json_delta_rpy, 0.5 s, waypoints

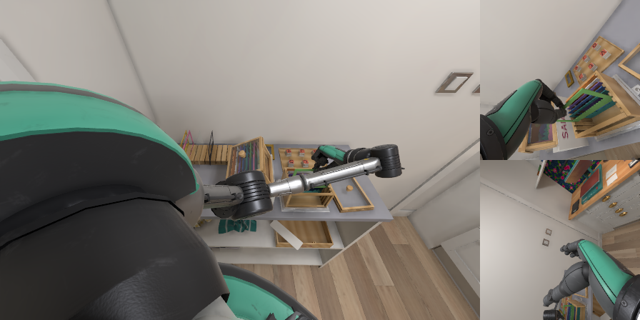R 417 -383 556, 52 86 3, 82 -48 -32, 96, tips 15 -12 123, 21 106 124, 4 106 125, -13 107 122, -28 104 102. L 528 152 200, -23 34 -91, -66 -74 -11, 0, tips 15 -41 125, 16 -54 126, 6 -44 66, -10 -42 59, -21 -39 54. Base. Head 45 46. Camera 57 57 670, 49 49 -72, 71 -71 0

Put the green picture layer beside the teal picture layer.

{"right": {"position": {"x": -0.1, "y": 0.1, "z": 0.0}, "rotation": {"roll": 0.1, "pitch": 0.1, "yaw": -0.1}}, "left": {"position": {"x": -0.6, "y": 0.0, "z": -58.2}, "rotation": {"roll": 0.2, "pitch": -0.4, "yaw": -0.4}, "thumb": {"thumb_x": 1.0, "thumb_y": -5.9, "thumb_z": -1.6}, "index": {"index_x": 1.0, "index_y": 6.4, "index_z": -2.1}, "middle": {"middle_x": -0.1, "middle_y": 0.0, "middle_z": 0.7}, "ring": {"ring_x": -0.4, "ring_y": 0.5, "ring_z": 0.6}, "little": {"little_x": -0.3, "little_y": -1.7, "little_z": -0.1}}, "base": {"forward": 0.0, "left": 0.1, "turn_left": -0.1}, "head": {"pan": -0.8, "tilt": -0.3}}
